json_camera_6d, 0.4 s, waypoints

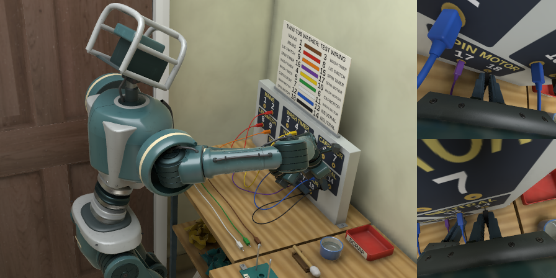R 386 155 1826, 40 68 61, 40 47 -79, 11. L 344 184 1947, 69 60 40, 39 15 -91, 11. Base. Camera 1149, 5 -87 -49
{"right": {"position": [0.386, 0.155, 1.826], "rotation": [0.824, -0.561, 0.081, 0.399, 0.471, -0.787], "gripper": 0.011}, "left": {"position": [0.344, 0.184, 1.947], "rotation": [0.604, -0.787, 0.130, 0.391, 0.151, -0.908], "gripper": 0.011}, "base": [0.000, 0.000, 0.000]}

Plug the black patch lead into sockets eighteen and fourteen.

{"right": {"position": [0.403, 0.153, 1.833], "rotation": [0.820, -0.567, 0.074, 0.398, 0.473, -0.786], "gripper": 0.000}, "left": {"position": [0.360, 0.181, 1.955], "rotation": [0.600, -0.789, 0.129, 0.392, 0.150, -0.908], "gripper": 0.000}, "base": [0.000, 0.000, 0.000]}
